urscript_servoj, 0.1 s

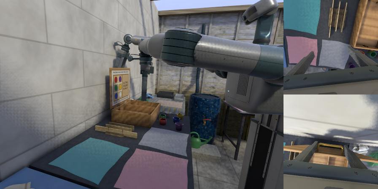R joints -61 146 55 49 -68 76 -155, 823 -453 371, 29 -8 -95, -27 -96 -1, 97. L joints 96 10 -84 88 -85 97 -102, 602 -37 257, 0 0 -100, 0 -100 0, 128. Torso joints 712. Base. Camera 598 725 409, 2 -98 -19, -100 -3 4
servoj([-1.0704, 2.5559, 0.9626, 0.8509, -1.1860, 1.3331, -2.7058]) # right
rq_move(61) # right
servoj([1.6687, 0.1775, -1.4617, 1.5279, -1.4819, 1.7011, -1.7804]) # left
rq_move(0) # left
set_torso([0.712])
set_base([0.000, 0.000, 0.0000])

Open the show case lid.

servoj([-1.0535, 2.5551, 0.9266, 0.8684, -1.1576, 1.3197, -2.7034]) # right
rq_move(69) # right
servoj([1.6690, 0.1778, -1.4613, 1.5288, -1.4815, 1.7014, -1.7797]) # left
set_base([0.000, 0.000, 0.0004])
